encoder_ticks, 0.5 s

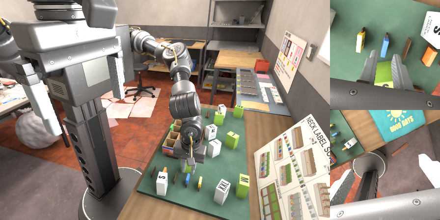R joints 148 27 -140 83 -84 50 125, 520 -361 513, 0 0 -100, 0 -100 0, 110. L joints 89 -19 -122 48 -65 19 84, 568 -56 95, 0 0 -100, -98 -21 0, 24. Torso joints 799. Base. Camera 746 -505 648, -46 73 -51, 85 52 -1
3728,2359,457,2992,1091,2615,3475,110,3058,1836,664,2598,1306,2267,3003,24,799,0,0,2048

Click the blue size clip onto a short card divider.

3728,2359,457,2992,1091,2615,3475,110,3039,1831,654,2580,1317,2261,2997,24,799,0,0,2048
